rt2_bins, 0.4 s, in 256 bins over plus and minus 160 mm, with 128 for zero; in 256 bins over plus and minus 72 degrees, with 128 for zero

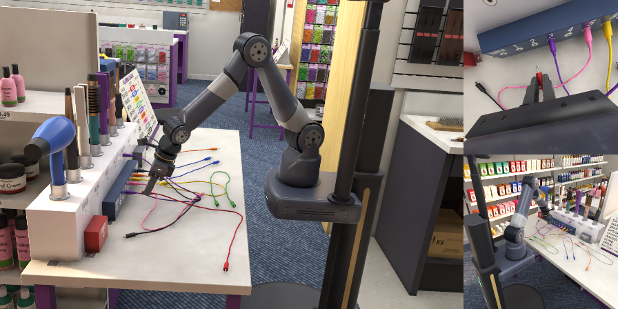R 572 182 61, 39 2 -92, 4 -100 -1, 11. Base. Camera 350 1421 661, -3 -94 -35, -100 0 7

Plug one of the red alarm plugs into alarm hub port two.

0 155 126 113 128 128 126 255 128 128 128
